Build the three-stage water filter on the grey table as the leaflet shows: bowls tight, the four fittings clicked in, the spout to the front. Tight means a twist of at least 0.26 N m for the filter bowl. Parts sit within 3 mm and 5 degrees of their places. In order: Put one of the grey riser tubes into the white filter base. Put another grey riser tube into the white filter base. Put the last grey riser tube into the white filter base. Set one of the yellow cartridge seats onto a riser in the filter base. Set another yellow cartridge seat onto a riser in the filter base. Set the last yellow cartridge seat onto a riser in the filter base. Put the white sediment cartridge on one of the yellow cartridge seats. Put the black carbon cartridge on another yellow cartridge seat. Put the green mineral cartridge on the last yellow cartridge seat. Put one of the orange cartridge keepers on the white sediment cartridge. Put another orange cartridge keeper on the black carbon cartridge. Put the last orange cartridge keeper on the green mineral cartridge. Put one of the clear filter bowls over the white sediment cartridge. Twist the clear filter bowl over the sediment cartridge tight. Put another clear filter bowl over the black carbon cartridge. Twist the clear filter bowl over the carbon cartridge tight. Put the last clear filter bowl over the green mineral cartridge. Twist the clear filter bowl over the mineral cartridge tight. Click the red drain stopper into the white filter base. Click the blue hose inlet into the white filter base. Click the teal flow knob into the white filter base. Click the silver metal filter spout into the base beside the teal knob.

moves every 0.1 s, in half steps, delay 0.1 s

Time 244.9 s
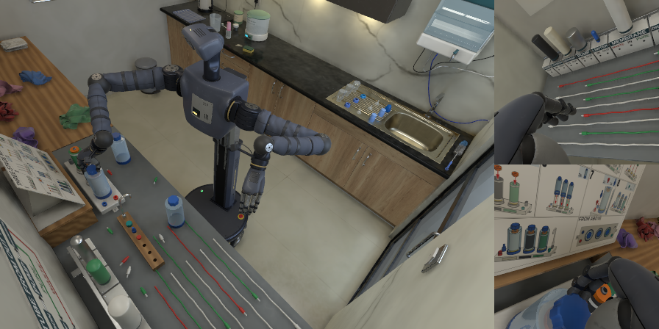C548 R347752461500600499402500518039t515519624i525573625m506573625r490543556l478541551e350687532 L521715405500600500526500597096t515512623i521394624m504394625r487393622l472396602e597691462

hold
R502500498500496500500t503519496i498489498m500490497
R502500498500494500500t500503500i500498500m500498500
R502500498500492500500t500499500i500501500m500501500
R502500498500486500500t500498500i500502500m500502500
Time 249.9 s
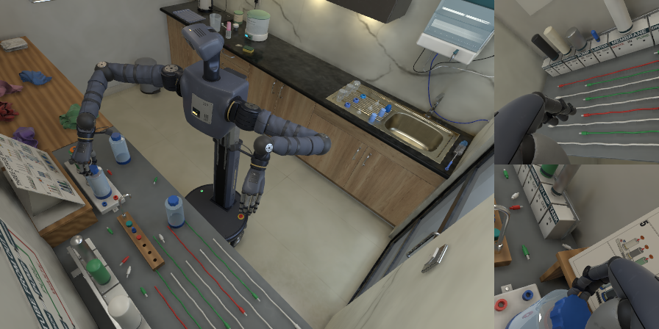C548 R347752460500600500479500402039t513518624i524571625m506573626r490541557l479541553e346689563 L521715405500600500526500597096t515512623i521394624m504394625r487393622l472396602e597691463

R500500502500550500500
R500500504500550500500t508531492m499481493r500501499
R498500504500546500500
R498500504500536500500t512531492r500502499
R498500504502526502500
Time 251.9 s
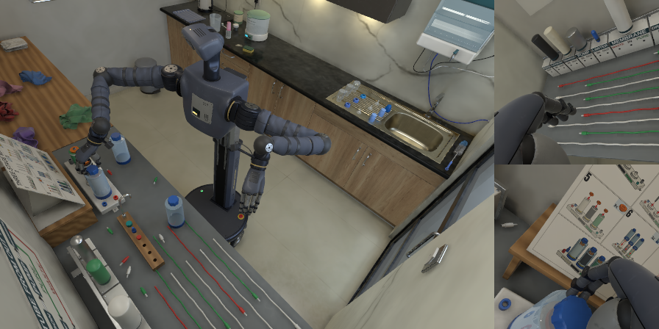C548 R347752460500600499425499434038t509518624i526570626m506572626r490543556l478542551e346692555 L521715405500600500526500597096t515512623i521394624m504394625r487393622l472396602e597691463

hold
Rt521533490i495482494m500482493
hold
Rt514527494i497485496m499485495
R504498500t507510499i499494499m499494498
Rt500499500i501500500m499500500
R504496502t501498500i500502500m500502500
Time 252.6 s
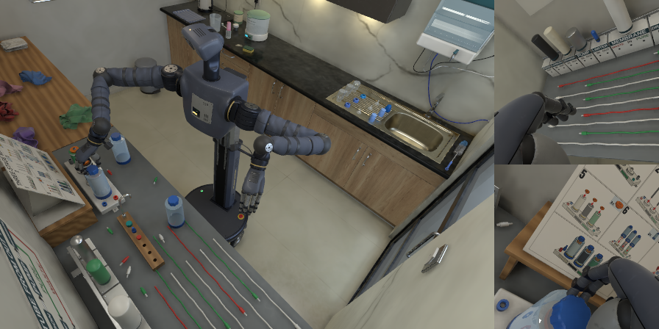C548 R347752460500600499424499436040t508517624i525572626m506573626r490543556l478542551e346692555 L521715405500600500526500597096t515512623i521394624m504394625r487393622l472396602e597691463

R502492502t501497500i500503500m500503500
R502478502t501496500i500503500m500503500
R500460502500500500500t503491500i499512499m500510499r500499502l500499501
R500450506500494500500t504492500i499512499m500511499r500498506l501498505
R498450512500488500500t504495500m501508499r500498504l500499504
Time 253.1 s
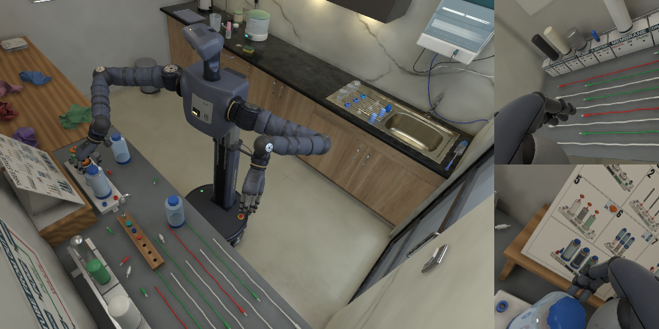C548 R347746460500600499423499436056t510510624i525581625m506581626r490543557l478541551e346689556 L521715405500600500526500597096t515512623i521394624m504394625r487393622l472396602e597691463

R498466524500480500500t503498500i499503500r500498506l500499503
R498488534500470500500r500499505l500500502e502488554
R496500538500464500500
R496504542500462500500l500500502
R498504542500462498500r500500501
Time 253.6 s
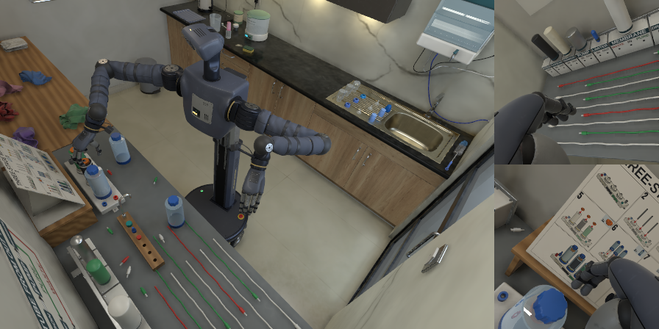C548 R347741470500600499445499416065t514507624i524587625m507587625r490540565l478540557e347687571 L521715405500600500526500597096t515512623i521394624m504394625r487393622l472396602e597691463

R500504540500462498500r500500501l500500502
R500504540500462500500
R500504540500464500500
R500502540500464500500l501500501
R500504540500462500500
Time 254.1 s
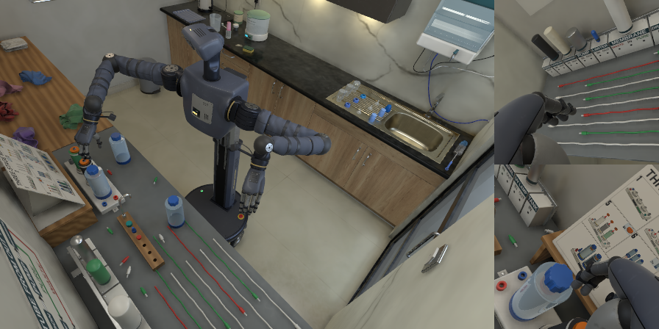C548 R347742481501600499478499402065t514507624i524587625m507587625r490540566l478540559e350687585 L521715405500600500526500597096t515512623i521394624m504394625r487393622l472396602e597691463

R500504540500462500500
R500504540502462500500l500499501
R502504540502462500500
R504504538500462500500
R502504538500462500500
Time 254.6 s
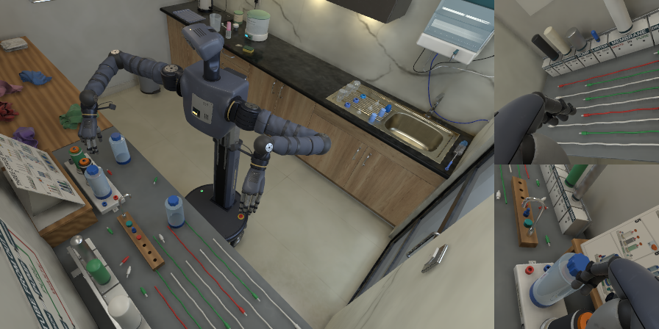C548 R347743491501600500511500401065t514507624i524587625m507587625r490540566l479539560e354687593 L521715405500600500526500597096t515512623i521394624m504394625r487393622l472396602e597691463

R502504540500462500500
R504504540500462500500
R506504538502460500500
R504504538502460500500
R504504538500462500500
